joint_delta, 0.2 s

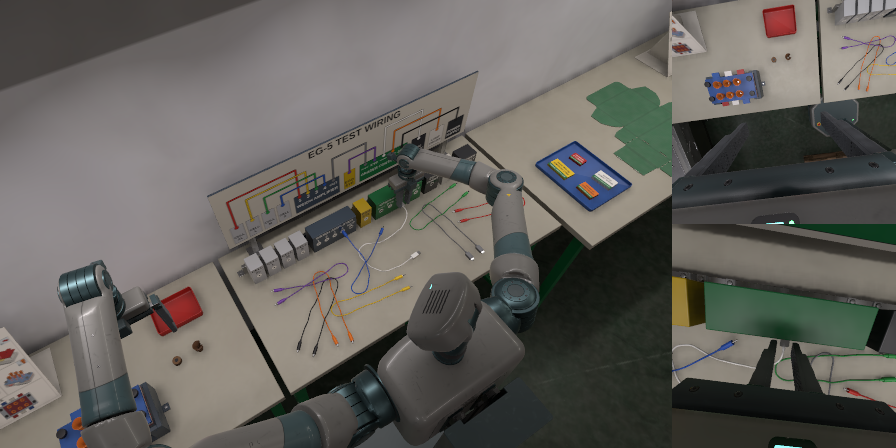R joints 78 47 -87 74 83 -81 28, 698 -405 71, 0 -1 -100, -1 -100 1, 26. L joints 0 125 18 91 126 -104 11, 428 551 542, 0 0 -100, 0 -100 0, 128. Torso joints 786. Base. Camera -135 354 1513, 50 -28 -82, -53 -85 -4

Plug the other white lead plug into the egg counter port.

R502560509642492477670506 L501500500500500500500500 B500500500
